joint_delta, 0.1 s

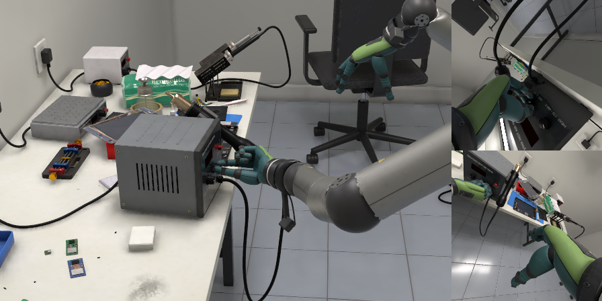R joints 40 30 -32 114 32 -95 32, 552 -159 200, 0 0 -100, 99 17 0, 96, tips 15 -12 123, 21 106 124, 4 106 125, -13 107 122, -28 104 102. L joints 51 27 -81 71 -43 -34 8, 743 146 79, 92 38 1, -37 88 28, 11, tips 15 -34 124, 24 -60 126, 6 -59 125, -10 -40 61, -21 -39 55. Camera -164 1314 852, 54 -71 -44, -80 -59 -3

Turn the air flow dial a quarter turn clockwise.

L544501445514634475356489t501490497i498508498m500505498r500500498l500500499
